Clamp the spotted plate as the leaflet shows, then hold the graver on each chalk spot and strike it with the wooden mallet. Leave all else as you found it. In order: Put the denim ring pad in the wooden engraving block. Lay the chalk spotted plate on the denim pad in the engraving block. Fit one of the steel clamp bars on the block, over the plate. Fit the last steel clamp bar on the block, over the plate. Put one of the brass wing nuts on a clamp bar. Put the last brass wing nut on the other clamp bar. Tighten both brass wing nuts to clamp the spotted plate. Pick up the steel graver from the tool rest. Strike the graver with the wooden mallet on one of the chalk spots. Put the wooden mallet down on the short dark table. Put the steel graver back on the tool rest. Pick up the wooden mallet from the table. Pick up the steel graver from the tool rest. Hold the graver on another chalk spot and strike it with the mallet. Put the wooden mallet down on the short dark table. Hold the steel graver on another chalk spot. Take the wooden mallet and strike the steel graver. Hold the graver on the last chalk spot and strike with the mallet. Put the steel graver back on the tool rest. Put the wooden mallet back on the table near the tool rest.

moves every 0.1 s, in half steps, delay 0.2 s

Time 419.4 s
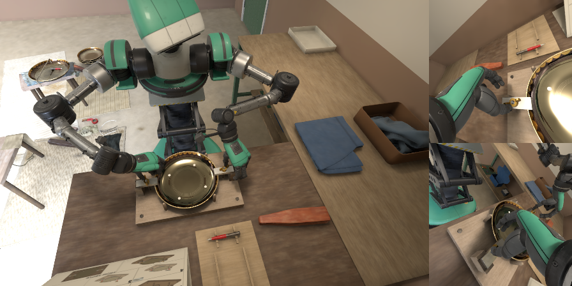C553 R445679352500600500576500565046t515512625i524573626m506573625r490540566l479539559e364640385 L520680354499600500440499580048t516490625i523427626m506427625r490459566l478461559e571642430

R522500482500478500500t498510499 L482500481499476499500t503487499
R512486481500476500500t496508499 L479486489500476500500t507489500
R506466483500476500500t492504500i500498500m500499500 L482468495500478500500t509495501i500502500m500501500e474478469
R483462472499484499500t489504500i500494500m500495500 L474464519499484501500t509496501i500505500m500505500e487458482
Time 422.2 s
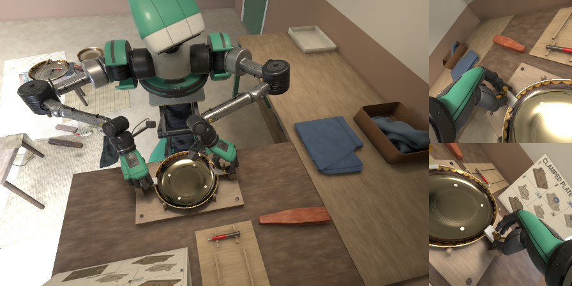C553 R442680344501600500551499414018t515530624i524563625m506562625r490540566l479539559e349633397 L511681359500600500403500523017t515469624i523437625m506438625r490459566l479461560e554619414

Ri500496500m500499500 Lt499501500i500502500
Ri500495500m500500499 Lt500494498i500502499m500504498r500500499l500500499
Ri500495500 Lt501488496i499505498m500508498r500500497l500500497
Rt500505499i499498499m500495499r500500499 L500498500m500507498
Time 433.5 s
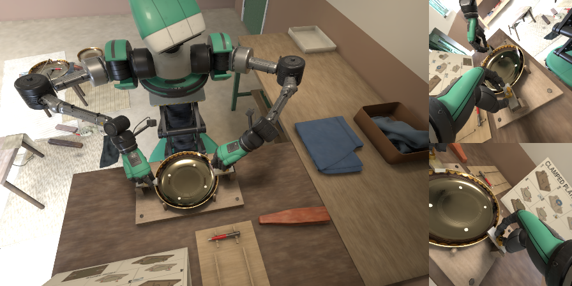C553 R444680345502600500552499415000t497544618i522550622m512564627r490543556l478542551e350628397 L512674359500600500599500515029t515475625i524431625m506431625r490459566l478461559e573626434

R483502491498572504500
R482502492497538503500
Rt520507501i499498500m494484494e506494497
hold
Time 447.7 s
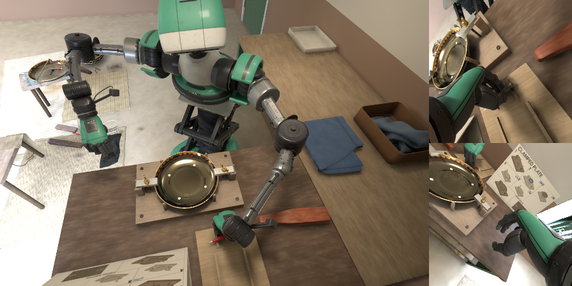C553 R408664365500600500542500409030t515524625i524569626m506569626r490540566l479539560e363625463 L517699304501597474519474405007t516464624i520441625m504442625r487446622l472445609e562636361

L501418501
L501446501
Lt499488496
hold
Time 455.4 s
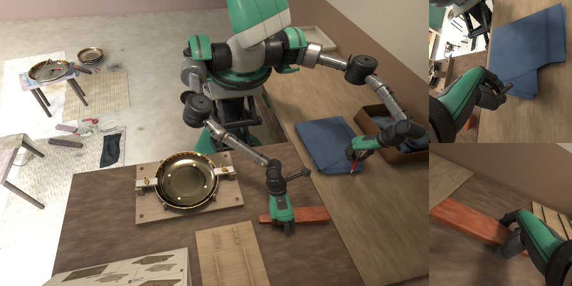C553 R571704320526597502510500400043t515517624i524575625m507573625r490540561l479540555e486639391 L646683375516596479571474435007t514465624i521442625m504442625r487445622l472445609e649631448

R499434501r500501497l500500498
R499414501
R499408501
R501406501r499501499l500501499e497456503
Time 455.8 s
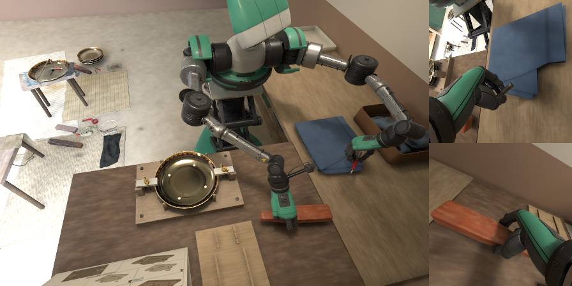C553 R571695320526597502510499400043t515516624i523575626m507573625r490540558l479540553e485636391 L646683375516596479571474435008t514465624i521443625m504442625r487445622l472445609e649631448

R500404500e498454504
R499398501e497454506
R499400501r500501499l500501499e500462506
R500418500e503468506 Lt500488496r501502499
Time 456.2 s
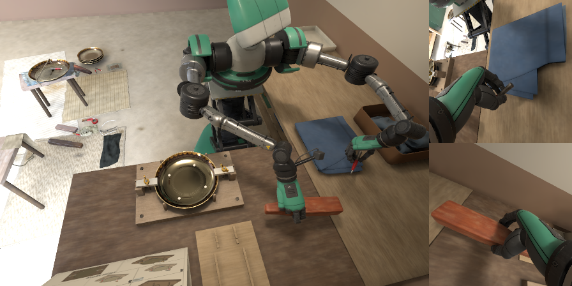C553 R571674321526597502510499400043t515516625i523575626m507573625r490541557l478541552e484625391 L646683375516596479571474435008t514465624i521443625m504442625r487445622l472445609e649631448

R501456501
hold
hold
hold
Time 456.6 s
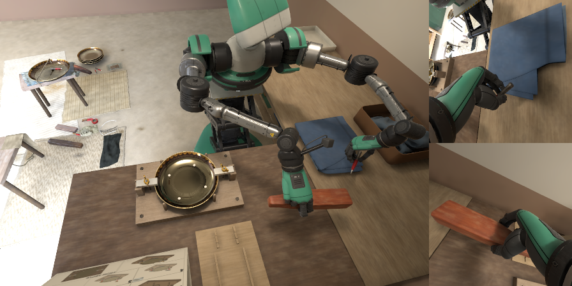C553 R571663321526597502510500400043t515516625i523575625m507573625r490542557l478542551e484621392 L646683375516596479571474435007t514465624i521443625m504442625r488445622l472445609e649631448

R499496501 B500497500
B498491500
B495481499
B492471499
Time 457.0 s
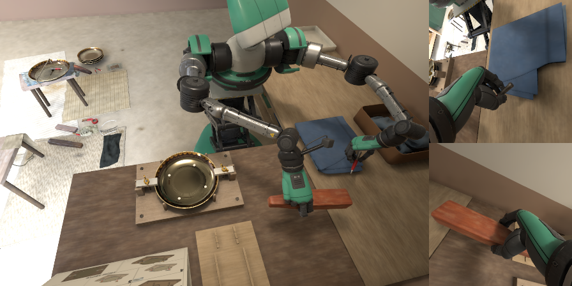C553 R571664321525597502510500400043t515516625i523575625m507573625r490542557l478542551e484621392 L645683375516596479571474435007t514465624i521443625m504442625r488445622l472445609e649631448

B491461498
B489453498
B487446498
B485441498
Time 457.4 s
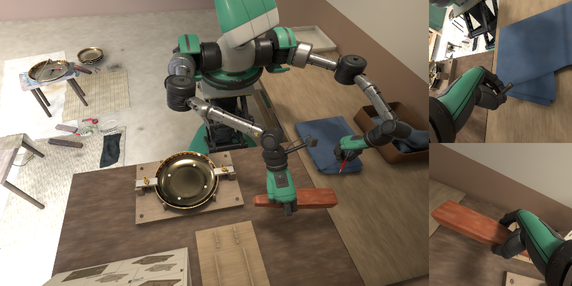C553 R554663321525597502509500400043t515516625i523575625m507573625r490542557l478542551e467621393 L629683375516596479571474435007t514465624i521443625m504442625r488445622l472445609e633631447

B485438498
B484436498
B484436498
B484437498
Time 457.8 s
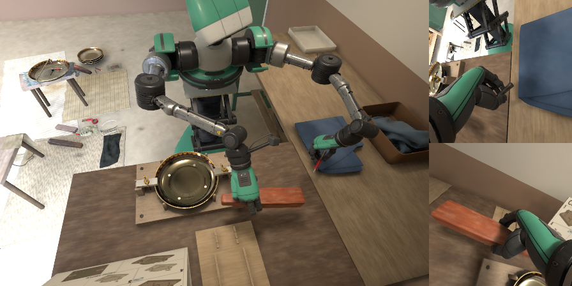C553 R531663321526597502509500400043t515516625i523575625m507573625r490542557l478542551e448621393 L606683375516596479571474434007t514465624i521443625m504442625r488445622l472445609e614631448

B486441498
B487446498
B489453498
B490461498
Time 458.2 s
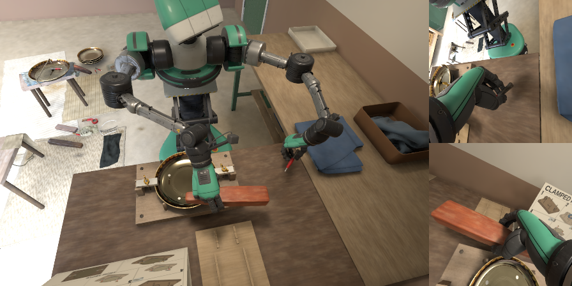C553 R503663322526597502508500400043t515516625i523575625m507573625r490542557l478542551e421621395 L579683375516596479570474434007t514465624i521443625m504442625r488445622l472445609e587631448

B492470499
B495480499
Rt501536489m499483494r500501499 Lt501488496 B498491500
hold
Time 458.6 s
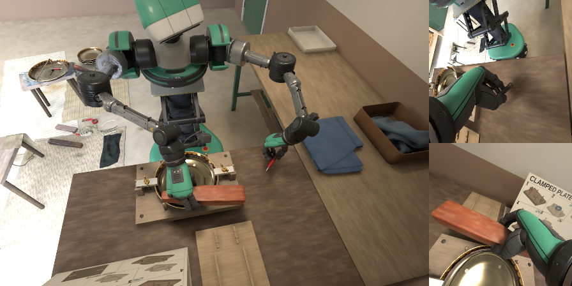C553 R487663322526597502508500400043t515516625i523575625m507573625r490542557l478542551e403621396 L563683375516596479570474434007t514465624i521443625m504442625r488445622l472445609e570631448

hold
hold
hold
hold
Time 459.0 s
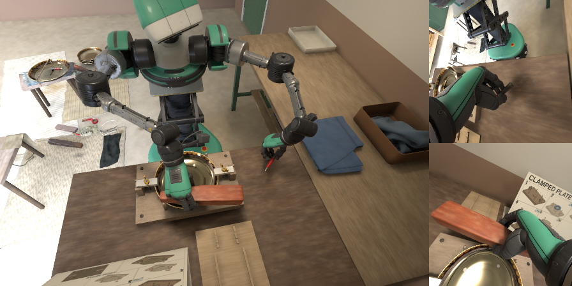C553 R487664322526597502508500400043t515516624i523575625m506573625r490543556l478542551e401621396 L563683375516596479570474434007t515465624i521442625m504442625r488445622l472445609e567631448

hold
hold
R476464525500494494500 L455490519499494499500
R451432548502486487500 L408478536500488497500
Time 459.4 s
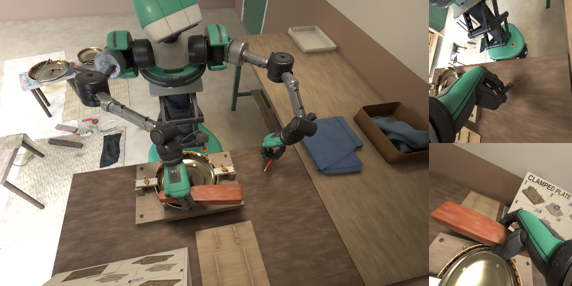C553 R486664322526597502508500400043t514516624i523574625m506573625r490543556l478542551e401621396 L562683375516596479570474434007t515465624i521442625m504442625r488445622l472445609e567631448

R431408561501478477500 L381462545499474496500
R431410564504470472500 L380454541499458496500e513482526
R434414558507466469500 L384450531499444499500
R437416556510462466500e407512529 L390450523498436504500
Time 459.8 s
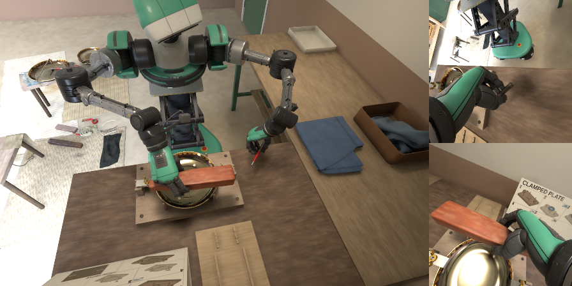C553 R477651332535594505518499402043t514516624i523574626m506573625r490543556l478542551e386619397 L545678382521596480577471443007t515465624i521442625m504442625r488445621l472445609e570631453

R437416556511464468500 L402450517498432513500
R437412558511466471500t503535490i499483496 L412448514498432521500
R437414561509474481500 L422452510500434527500
R443418556508484488500 L430456504500434530500
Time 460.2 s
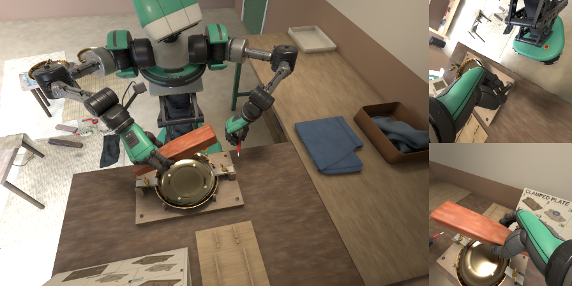C553 R465634343551584521541498409042t513516624i523574626m506573625r490543556l478542551e366621403 L524668386525596490595474482007t515465624i521442625m504442625r488445621l472445609e571627456

R465446538505492493500 L439460502504436534500
R485476516 L446464501506440538500e513502529
L455468498507442540500t500488496i499508497r500501500e513502532
R500498500t505535490 L459472497508444541500e514504536
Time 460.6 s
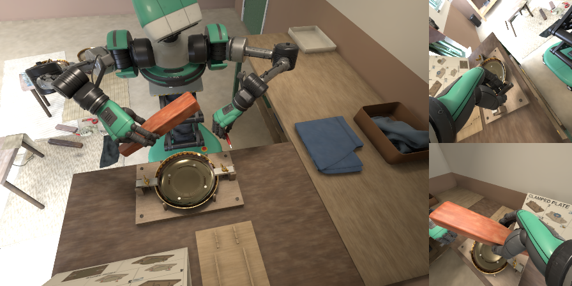C553 R456621353554579529550497413043t513516624i524574626m506573625r490543556l478542551e357622408 L508659388503600500595497531007t515465624i521442625m504442625r488445621l472445609e574626462

L461472496510446546500
L462478497511448547500
L465480497512450549500
L469484496514452550500
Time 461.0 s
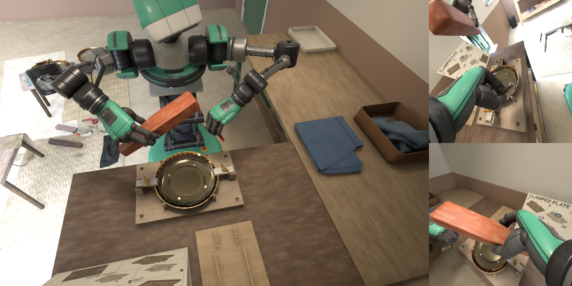C553 R456621353554579529550498414043t514516624i524574626m506573625r490543556l478542551e358622408 L500655387477597503577517561007t515465624i520443625m504442625r487445622l472445609e576627467

L470488495513454553500
L472492493513456553500
L472494493513458553500
L475498491513462553500
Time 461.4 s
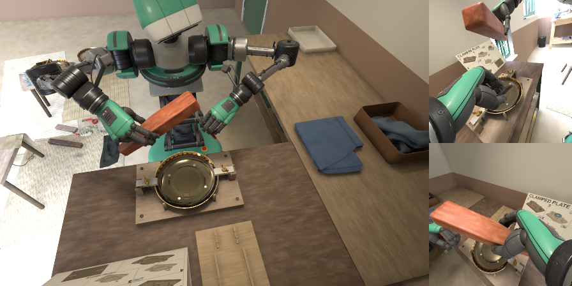C553 R456621353554579529550498414043t514516624i524574626m506573625r490543556l478542551e358622408 L492651386444583498544531584007t515465624i520443625m504442625r487445622l472445609e578631474

L480500494511470544500
L486502494507478534500
L489504494506482527500e501494504
L490506495505484526500e499498499
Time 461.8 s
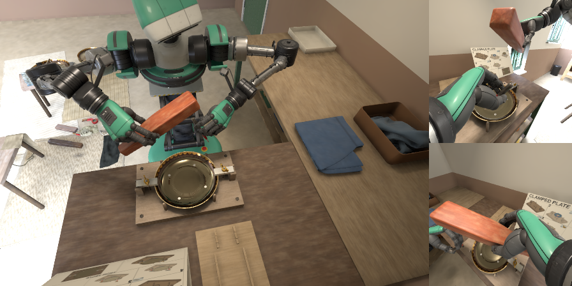C553 R456621353554579529550498414043t514516624i524574626m506573625r490543556l478542551e358622408 L486651384422561488511532594007t515465624i520443625m504442625r487445622l472445609e579633478

Rt505536490e499494501 L489504497505486526500e500512500
L490510495506486524500
L490508493505486526500
L492512494505486526500
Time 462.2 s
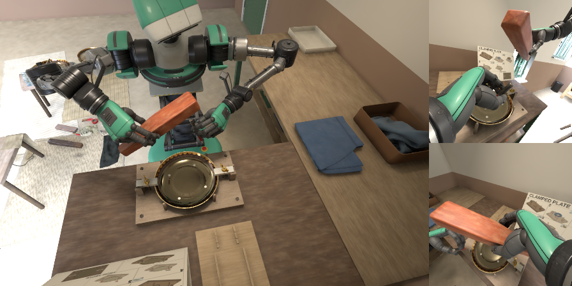C553 R456622353554579529550498414043t514516625i524574626m506573625r490543556l478542551e358622408 L484651382414547481495529595007t515465624i520443625m504442625r487445622l472445609e579634479

L492512491505486526500
L493518487506486527500
L494526484503486530500
L495534483503484533500
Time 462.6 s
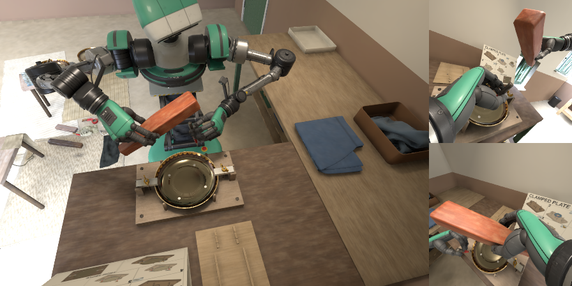C553 R456621353554579529550498414043t514516625i524574626m506573625r490543556l478542551e357621408 L482653380409532473481524595007t515465624i520443625m504442625r487445622l472445609e578645478

L497542479504484531500e464606506
L507564466503488521500e460592504
L513586458e460576498
L511570468e472548499
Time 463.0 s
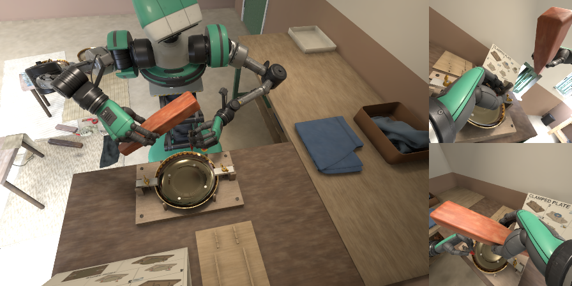C553 R456621353554579529550498414043t514516625i524574626m506573625r490543556l478542551e357621408 L481660375407513465467515593007t515465624i520443625m504442625r487445622l472445609e573664478

L505532487e487520498
Le499502499
hold
Rt506536489m499482493
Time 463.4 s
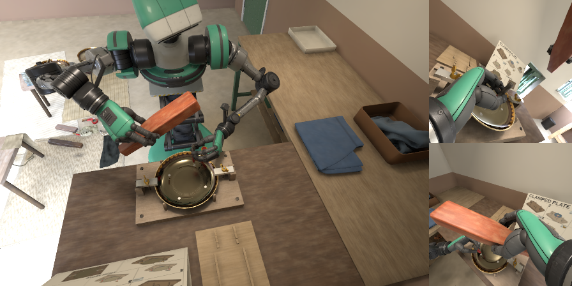C553 R456621353554579529550498414043t514516625i524574626m506573625r490543556l478542551e357621408 L483671370408511463465515593007t515465624i520443625m504442625r487445622l472445609e567675478

hold
hold
L499496501
hold
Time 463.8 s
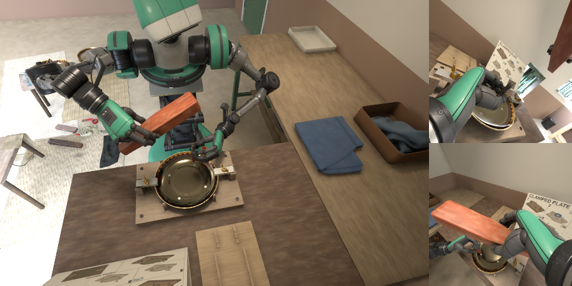C553 R456621353554579529550498414043t516516625i524575626m505573625r490543556l478542551e357621408 L483671370408511463465515593007t515465624i520443625m504442625r487445622l472445609e568675478

hold
Rt503535490
hold
R501480501506500492500 L500502503503500497500
R507446505515498475500 L499512501507500493500
R511418509523496460500 L500520500510498490500
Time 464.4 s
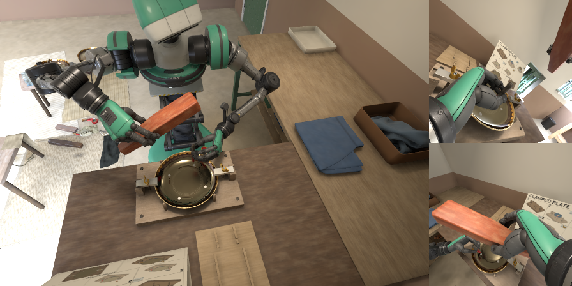C553 R456621353554579530550498414043t515516625i524575626m505573625r490543556l478542551e357621408 L483671370408512463465514593007t515465624i520443625m504442625r487445622l472445609e568675478

R512408510526496454500e507504493 L500522500
R510424507523498463500e506498497 L500516503
R506456503514498479500e504498499
Re504500499 Lt499489496m501503499r500502499
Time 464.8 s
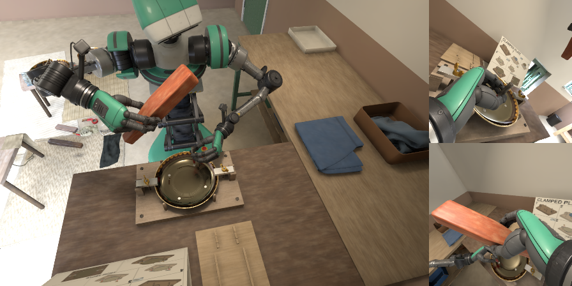C553 R459605355571557542552498414043t515516625i524575626m505573625r490543556l478542551e359622407 L483675370409518463465511593007t515465624i520443625m504442625r487445622l472445609e570671477

L499504501
hold
R500500500
hold
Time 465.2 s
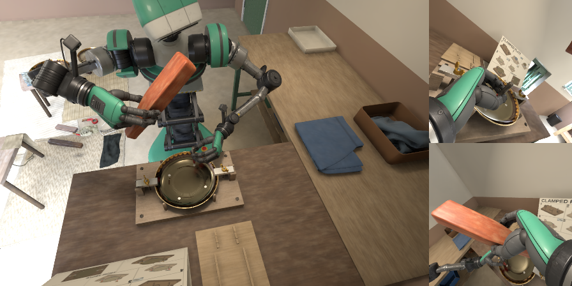C553 R460602355574551544552498415043t515516625i523575626m505573625r490543556l478542551e360622406 L483675370409518463465512593007t515464624i520443625m505442625r487445622l472445609e569671477

R499512501497500503500
R489620494476502536500
R479746486455502575500e467526517
R485806492445500591500e475528512
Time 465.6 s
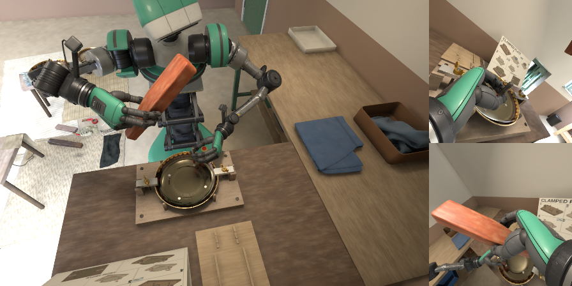C553 R459610355569560540552497414042t515516625i524575625m505573625r490543556l478542551e358624407 L483675370409518463465512593007t515464624i520443625m505442625r487445622l472445609e569671477

R500790503448498589500t502536490e503522494
R508676509465498557500
R499480501500498497500
R488356492521500461500 Lt498489496
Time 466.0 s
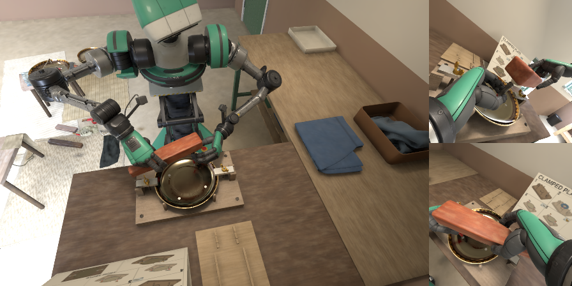C553 R456664353526595515553499415042t515516625i524575625m505573625r490543556l478542551e355628408 L483675370409518463465512593007t515464624i520443625m505442625r487445622l472445609e569672477

R487368495517500468500
R497438500
R503480500
hold
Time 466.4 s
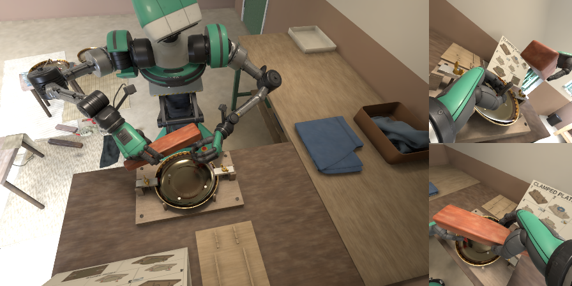C553 R455646353540589522553498415042t514516625i524574625m505572625r490543556l478542551e355627409 L482675370409518463465512593006t515464623i520443625m505442625r487445622l472445609e569672477

hold
hold
R500458500e509476498 L500480500
R494424497501500499500 L496460498
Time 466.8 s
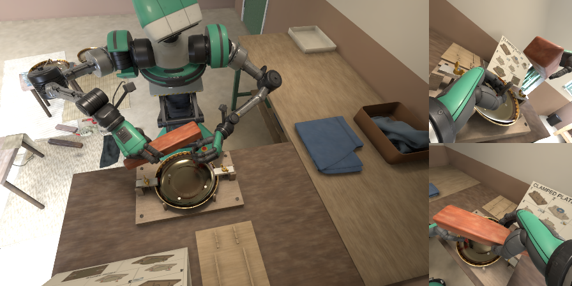C553 R455645352540589522553498415042t514516625i524574625m505572625r490543556l478542551e355627409 L483675370409518463465512593006t515464623i520443625m505442625r487445622l472445609e569672477

R469416485505502490500 L474434486500500500500
R440442471508502482500 L446428474
R418458459512504472500 L419448460e471500410
R414462457515504467500 L407486452t499490497e450526410
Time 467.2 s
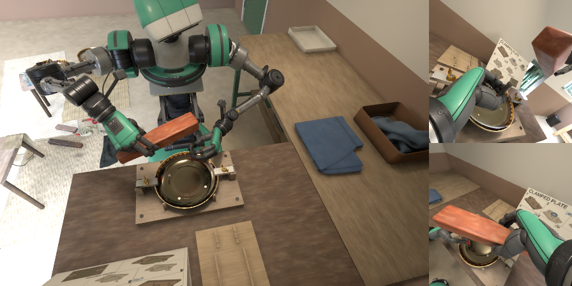C553 R452632351543587524552497415042t514516625i524574625m505572625r490543556l478542551e356623409 L480667368409518463465511593006t514464623i520443625m505442625r487445622l472445609e570668474

R418460459514504471500 L414532457e436550431
R428458463509504478500 L431556466
R456472478505502487500 L461548481
L486520494
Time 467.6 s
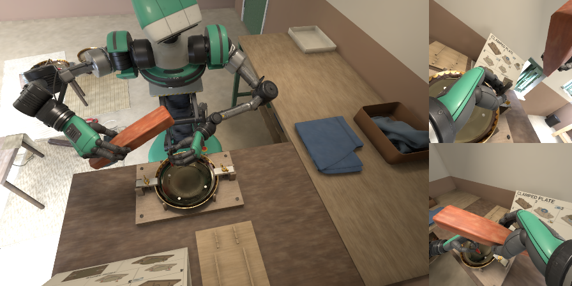C553 R436624342560575530550495413042t514516625i524574625m505572625r490543556l478542551e351626412 L462667359409518464465511593006t514464623i520443625m505442625r487445622l472445609e561672457

hold
hold
hold
hold
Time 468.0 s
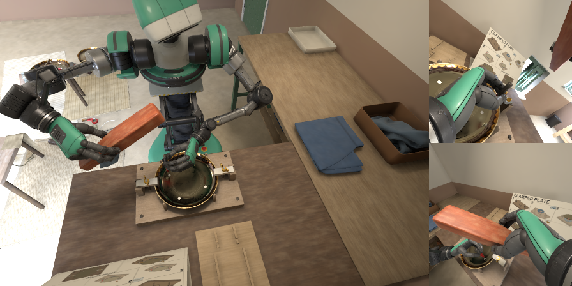C553 R432622340562572530549494413042t514516625i524574625m505572625r490543556l478542551e351627412 L459671358409518464465511593006t514464624i520444625m505442625r487445622l472445609e556678454

R504458504512500483500 L497508500504500496500
R510418507521500467500e513490491 L496518498507500490500
R512396510526502457500e513484491 L497520500506500492500
R511406509526502460500 L500518500
R507438507517500474500
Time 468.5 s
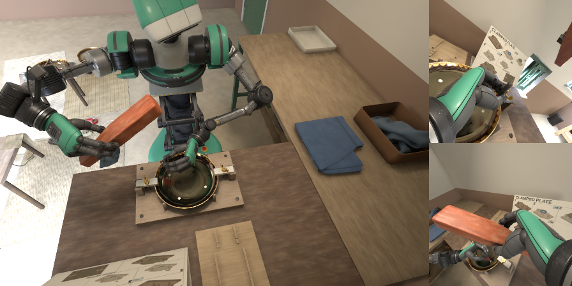C553 R433614341569563535548495413042t514516625i524574625m505572625r490543556l478542551e352626411 L458673357409522464465510593006t514464624i520444625m505442625r487445622l472445609e556676453

R503476503
hold
hold
R488632492476502539500t505536489i498483496m501483494 L500502503
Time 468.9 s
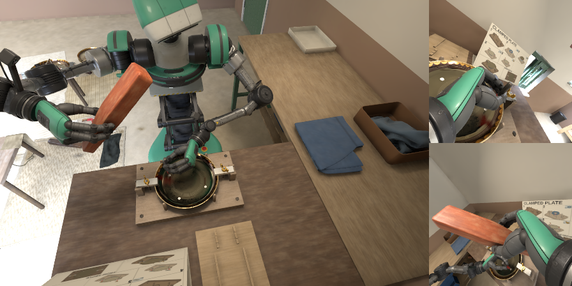C553 R435601342579545541547497412042t513516625i524574625m505572625r490543556l478542551e354625410 L458675357409523464466509593006t514464624i520444625m505442625r487445622l472445609e556676453

R479762489453500579500e452542533
R486818494445500594500e452544536
R501778504448498586500e472532523
R508666509467498552500 Lt500490497i500506498r501503499
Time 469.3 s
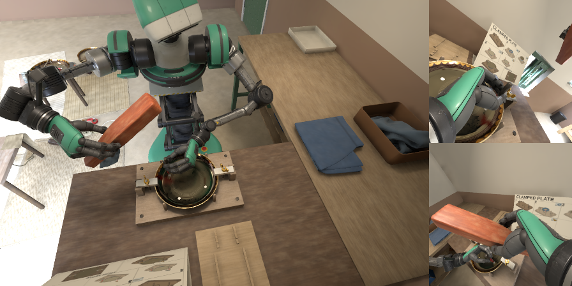C553 R433627341565569532547496412042t514516625i523574625m506572625r490543556l478542551e349629413 L458675358409523464466509593006t514464624i520444624m505442625r487445622l472445609e556676453

R497476503502498496500
R488354492521500461500 L500500500
R490370495518500470500
R497440500
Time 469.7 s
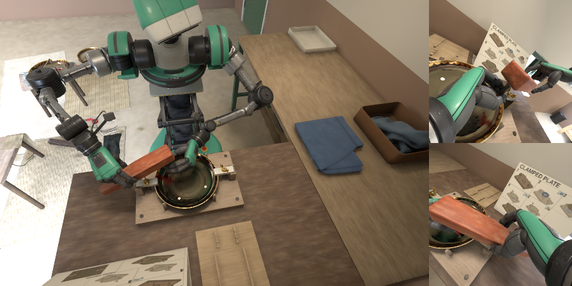C553 R432661340537592515550494414042t515516624i523574625m507573625r490543556l478542551e346634416 L458675357409523464466509593006t515464624i521444625m505443625r488445622l472445609e556676453

R503480500501500499500
hold
hold
R499498501
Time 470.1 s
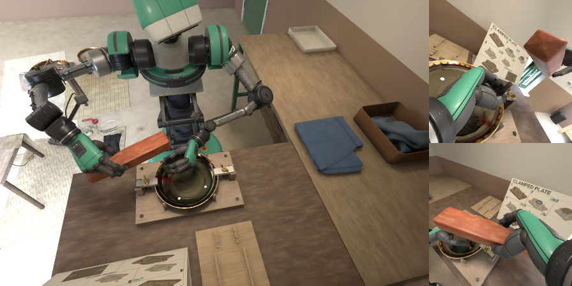C553 R431644340548585522549495413042t515516624i523574625m507573625r490543556l478542551e347631415 L458675357410523464466509593006t515464624i521444625m505443625r488445622l472445609e556676453

R500474503505500490500e501490499
R503422503515502472500e504486499 L500504500
R507376505523502457500e512484492
R508360506526502451500e516486488
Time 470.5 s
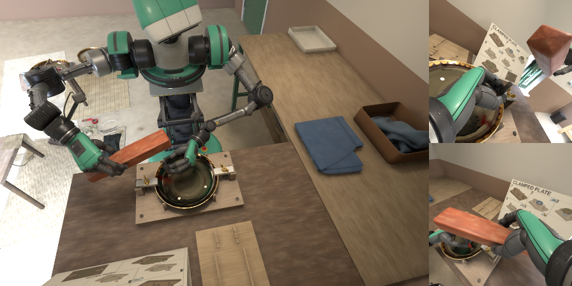C553 R431641340551582524549494413042t515516624i523574625m507573625r490543556l478542551e347631415 L458675357410523464466509593006t515464624i521444625m505443625r488445622l472445609e556676453

R508366506527502450500e516490488
R508364506527502450500e518484487
R508388506521502458500
R504438504511500476500
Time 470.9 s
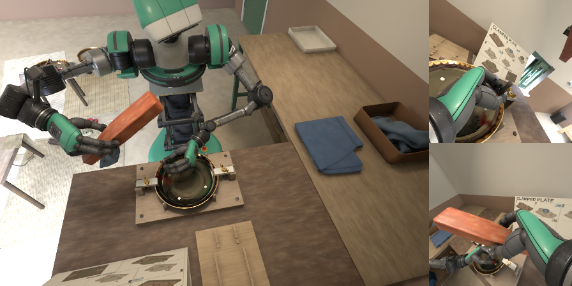C553 R434612342575556535546495411042t514516624i523574625m507573625r490543556l478542551e350627413 L458675357410523464466509593006t515464624i521444625m505443625r488445621l472445609e556676453

R501482501
R500498500501500499500
L499502501
hold
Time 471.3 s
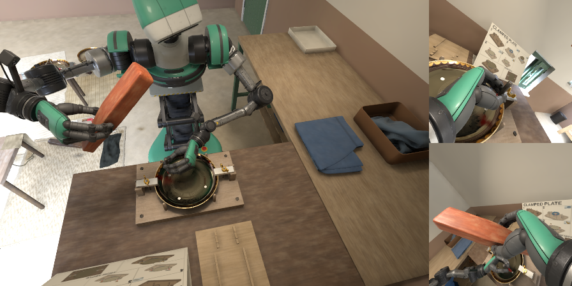C553 R435600342582541539545495411042t514516624i523574625m507573625r490543556l478542551e352626411 L458676357410523464466509593005t515464624i521444625m505443625r488445621l472445609e556676453

R494560497489500518500
R483688488467502555500e466530526
R481786488450502584500e455542536
R492794497447500587500e463538531
R508758509452498577500e482532516
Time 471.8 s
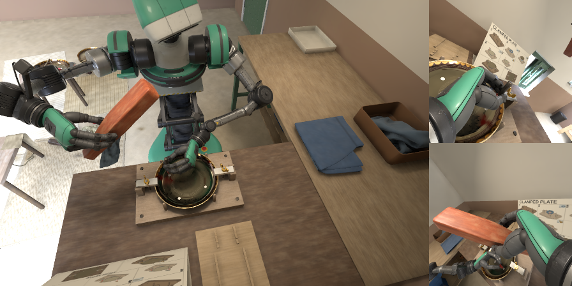C553 R434617341574558533545493411042t515516624i523574625m507573625r490543556l478542551e349629413 L458676357410523464466509593005t515464624i521444625m505443625r488445622l472445609e556676454

R507608507477498534500e494512505
R493416498512500478500e503488497 Lt499490497m499503499
R485326489526500457500e510474490
R492368497
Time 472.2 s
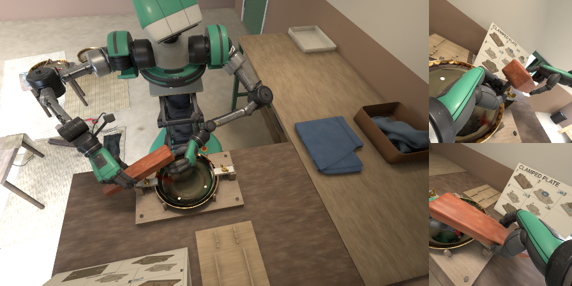C553 R432664340539591512549490414042t515516624i523574625m507573625r490543556l478542551e344634418 L458676357410523464466509593004t515463623i521445624m505443625r488445621l472445609e556677453

R500442500503498494500 Ll500501500
R503480500 Lm501503499
hold
hold
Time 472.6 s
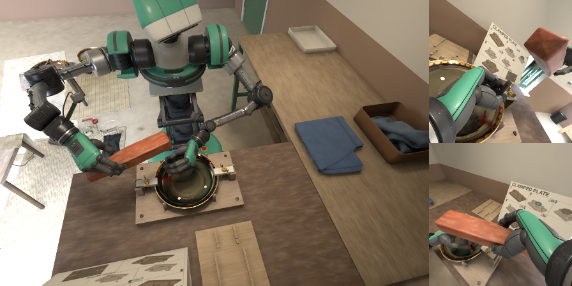C553 R431642340552583521548491413042t514516624i523574625m507573625r490543556l478542551e346631416 L458676357410524464466509593003t515463623i521445624m503444625r488445621l472445609e556677453

R462488486 L499480501
R426486473500498500500 L503458500503500497500
R398512466494486508500 L522422491506500483500t501490497r500501500e531420469
R402542473487474515500 L545406481514502465500m500501500e545368461
